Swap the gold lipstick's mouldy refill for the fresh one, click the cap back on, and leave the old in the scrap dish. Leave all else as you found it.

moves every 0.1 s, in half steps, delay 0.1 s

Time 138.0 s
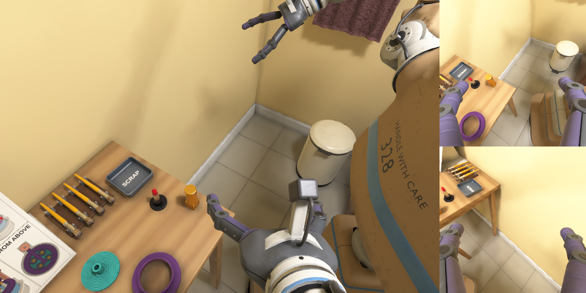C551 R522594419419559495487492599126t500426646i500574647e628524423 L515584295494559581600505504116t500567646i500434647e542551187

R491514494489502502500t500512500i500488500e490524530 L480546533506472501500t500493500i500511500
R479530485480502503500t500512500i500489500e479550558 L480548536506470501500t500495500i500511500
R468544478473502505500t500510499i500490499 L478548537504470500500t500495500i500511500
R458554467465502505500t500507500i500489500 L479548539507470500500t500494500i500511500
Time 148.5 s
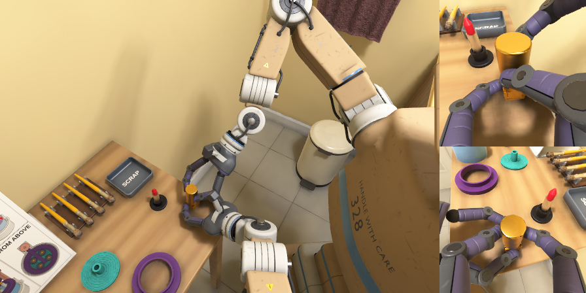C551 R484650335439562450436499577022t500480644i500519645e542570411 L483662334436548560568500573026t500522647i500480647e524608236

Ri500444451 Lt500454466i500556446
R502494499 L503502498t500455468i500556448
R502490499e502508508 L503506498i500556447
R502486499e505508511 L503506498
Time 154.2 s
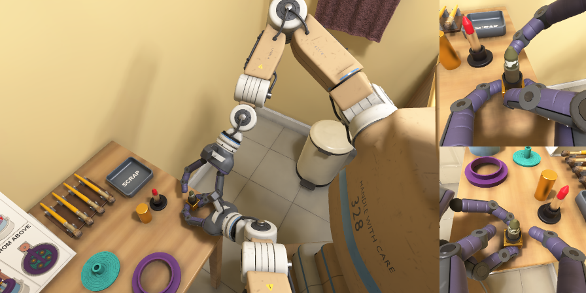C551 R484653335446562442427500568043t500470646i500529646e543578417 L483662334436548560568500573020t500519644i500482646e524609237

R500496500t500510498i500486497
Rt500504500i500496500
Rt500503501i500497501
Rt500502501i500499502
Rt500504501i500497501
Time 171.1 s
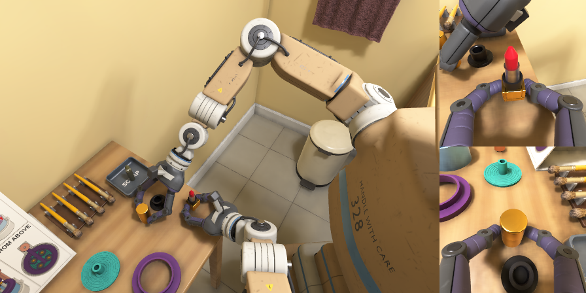C551 R453659325447561442426499567028t500477646i500522647e525584398 L483662334436548560568499573020t500519644i500482646e524609237

Rt500507497i500488496
Rt500515494i500478491
Rt500520492i500471487
Rt500519492
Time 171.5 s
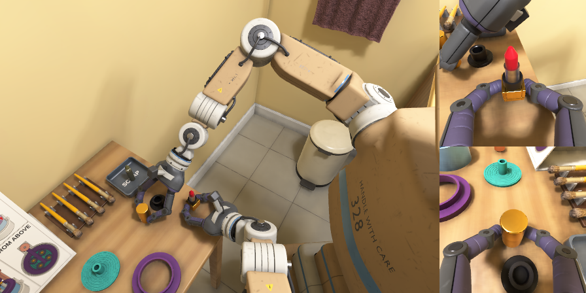C551 R453659326447561442426499567024t500479646i500520646e525584398 L483662334436548560568499573020t500519644i500482646e524609237

Rt500520492i500472487
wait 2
R504468500 Li500557443
R511442503
R540434511
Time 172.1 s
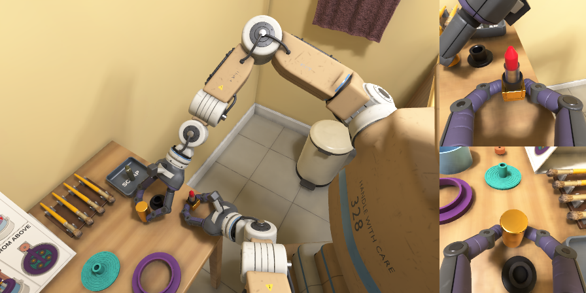C551 R454655326446561442426499567023t500480646i500520646e526582399 L483662334436548560568499573020t500519644i500482646e524609237

R569440521
R588442525
R593448525e565472556
R591450526e568480557
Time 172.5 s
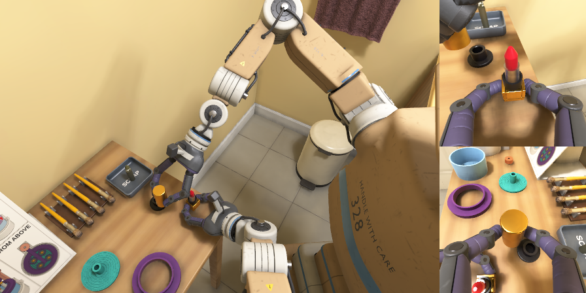C551 R468643330446561442426499568023t500480646i500520646e536573407 L483662334436548560568500573020t500519644i500482646e524609237

R586456525e565486549
R563478518e543496532
R533502508e517506516
R513508502e502504503
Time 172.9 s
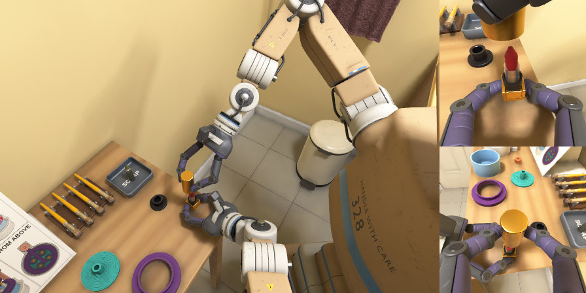C551 R483637335446561442426499567023t500480646i500520646e549570417 L483662334436548560568500573020t500519644i500482646e524609237

Re498504501
R503496498
hold
R502498499
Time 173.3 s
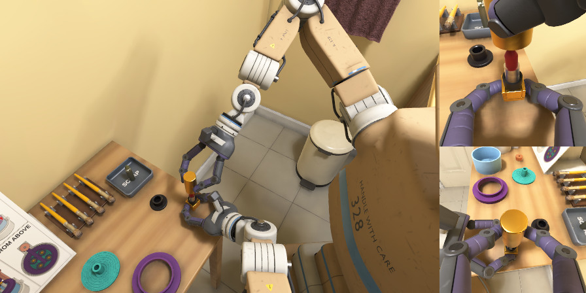C551 R484638335447561442426499567023t500480646i500520646e550570418 L483662334436548560568499573020t500519644i500482646e524609237

R501508497
R501518497
R501530497
R501536497
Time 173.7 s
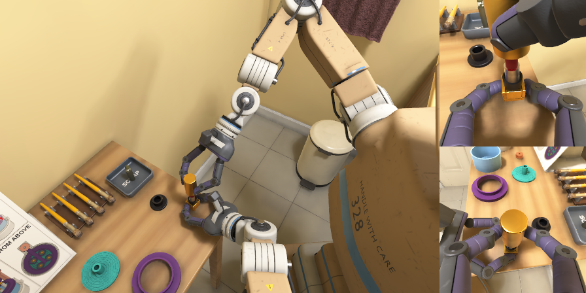C551 R484641335447561442426499567023t500480646i500520646e549571418 L483662334436548560568499573020t500519644i500482646e524609237

R502536499
R502532499
R502522499
R502510499
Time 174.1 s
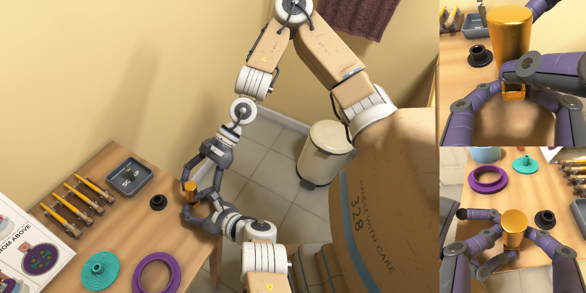C551 R484649335447562442426499567023t500480646i500520646e545576418 L483662334436548560568499573020t500519644i500482646e524609237

R502502499
R500500500
R503498501
R507498500
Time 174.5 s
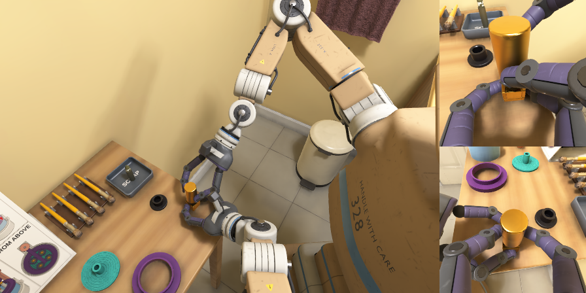C551 R483650335447561442426499567023t500480646i500520646e544577418 L483662334436548560568499573020t500519644i500482646e524609237

R505498497
R503500493
R500500493
R498500497
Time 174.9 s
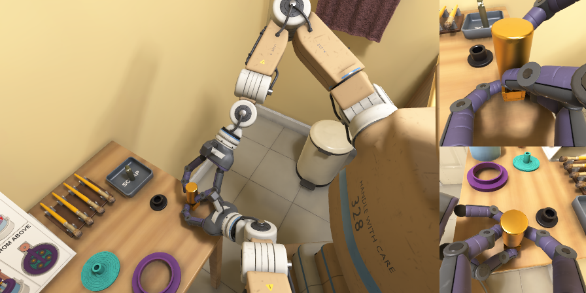C551 R484650335447562442426499567023t500480646i500520646e544577418 L483662334436548560568499573020t500519644i500482646e524609237

R499502498
R503504501
R503504501
hold
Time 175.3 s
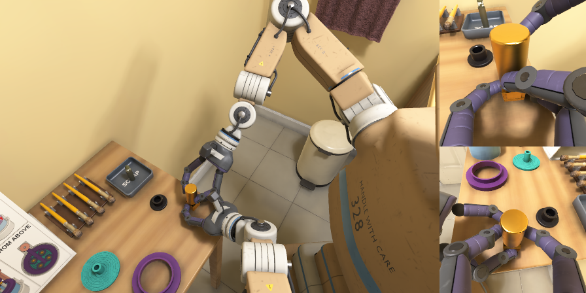C551 R484651335447561442426499567023t500480646i500520646e544577418 L483662334436548560568499573020t500519644i500482646e524609237

R502498499
hold
Rt500524489i500465482
R502502499t500537478i500449463
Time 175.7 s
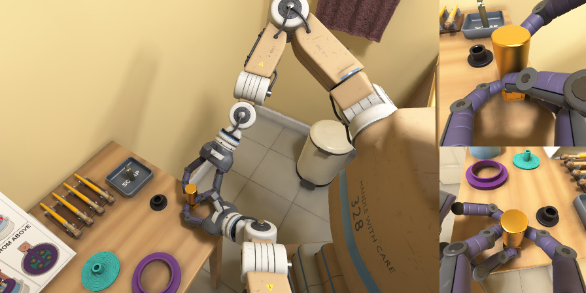C551 R484652335447561442426499567023t500480646i500520646e543578418 L483662334436548560568499573020t500519644i500482646e524609237

R502510499t500544469i500443448
R502512499t500544468
R502514499t500544469i500443448
R503518501i500442448
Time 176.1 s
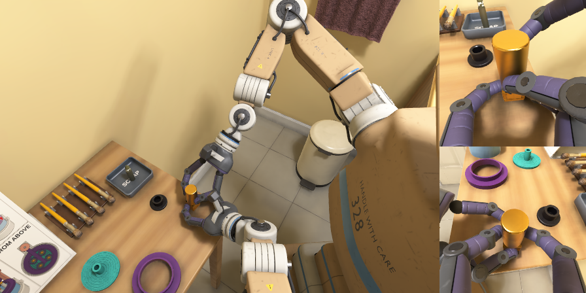C551 R484653335446561442426499567021t500481644i500520646e543579418 L483662334436548560568499573020t500519644i500482646e524609237

R503522501t500543470
R501522502
R502520503
hold
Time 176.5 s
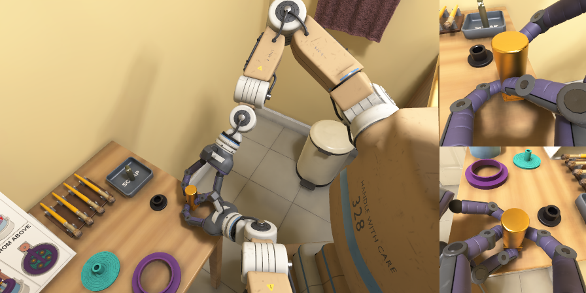C551 R484654335446560441426499567021t500481644i500520645e542580418 L483662334436548560568500573020t500519644i500482646e524609237

hold
R502510503
R502502503
R503496501
R503492501
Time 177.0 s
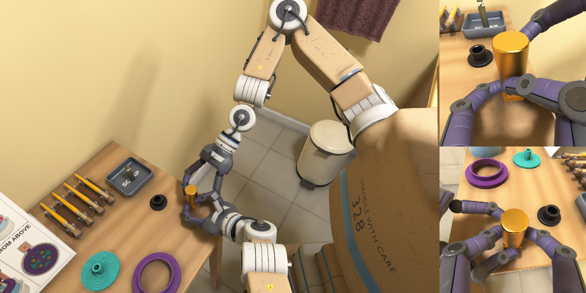C551 R484653335446561442426499567021t500481644i500519646e543579418 L483662334436548560568499573020t500519644i500482645e524609237

R503492501
R503492501
hold
hold
R503496501t500525488i500463480 L502500496t500477490i500538478
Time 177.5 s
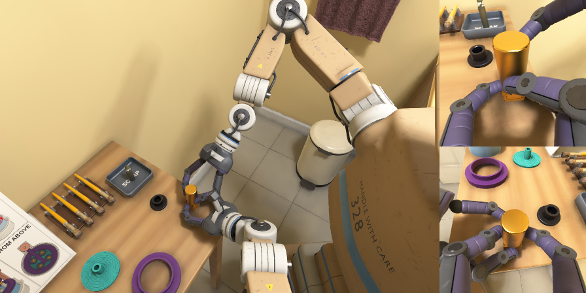C551 R484653335447562442426499567021t500481644i500519646e543578418 L483662334436548560568499573020t500519644i500482645e524609237

R502498499t500499500i500499500 L502494496t500499500i500501500
Rt500498500i500502500 Lt500502500i500498500
Rt500497500i500504500 L503494498t500503500i500496500
Rt500493500i500508500 Lt500507500i500492500
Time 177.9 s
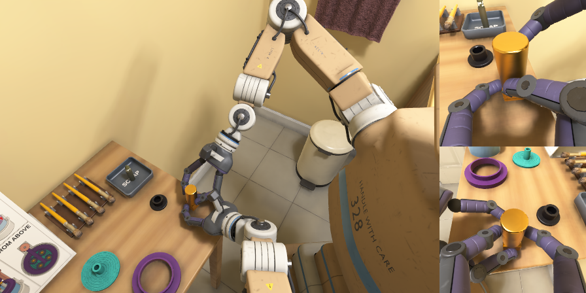C551 R483653335447561442426499567027t500478645i500522646e543578418 L484662334436549560568500573026t500522645i500479646e524609237

Rt500491501i500509500 Lt500509500i500491500
Rt500493501i500506500 Lt500505500i500494500
Rt500498501i500502500 Lt500501501
hold
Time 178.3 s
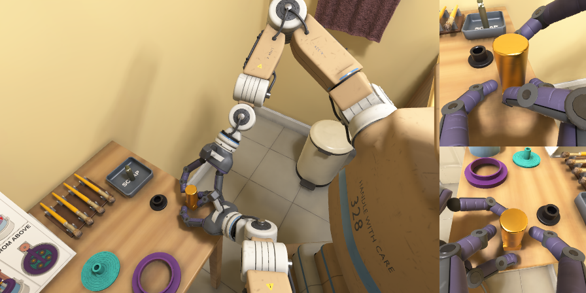C551 R484653335447561442426499567043t500470646i500530646e543578418 L484662334436548560568500573041t500529645i500472646e524608237

R506496501t500494500i500507500 L504496495t500507501i500493501
R516486514t500489500i500510500 L517486485t500511500i500489500
R529472529 L532472471
R543454544 L545456458
R549442550 L552444451i500498500
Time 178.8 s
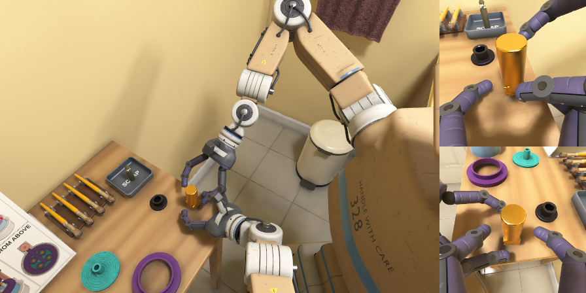C551 R486651338447561442426499567060t500461646i500537646e548578421 L487659331436548560568500573059t500538646i500463647e523607234

R546446544 L548444456
R534458533i500501500 L537454465
R518476517 L521474480
hold
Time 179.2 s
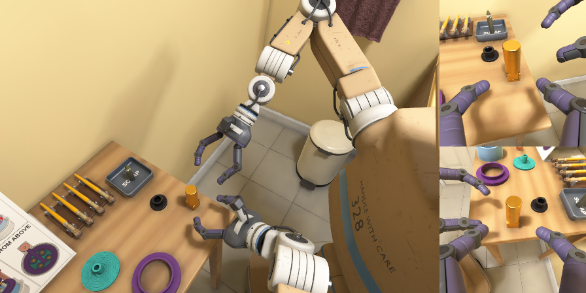C551 R495640347446561442426499567063t500459646i500539646e565581431 L496649322436548560569500573062t500540646i500461647e523601227

hold
R502496499
hold
R503496498
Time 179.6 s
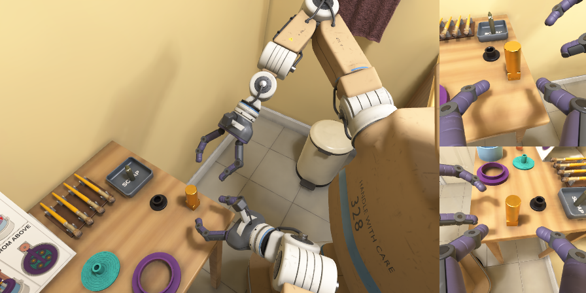C551 R496639348447561442426499567064t500459646i500540646e566582432 L497648321436549560568500573062t500540646i500461647e523600227

hold
hold
hold
hold
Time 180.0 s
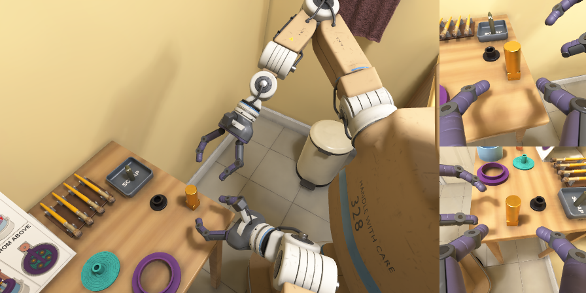C551 R496639348447561442426499567064t500459646i500540646e566582432 L497648321436549560568500573062t500540646i500461647e523600227

hold
hold
hold
hold
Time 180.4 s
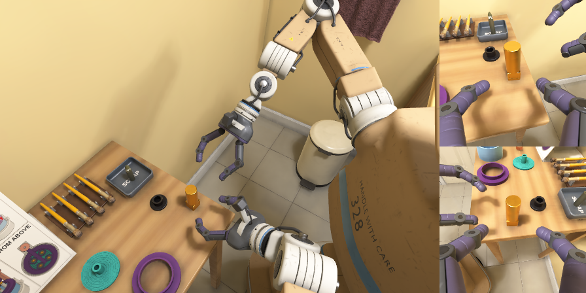C551 R496639348447561442426499567064t500459646i500540646e566582432 L497648321436549560568500573062t500540646i500461647e523600227

done
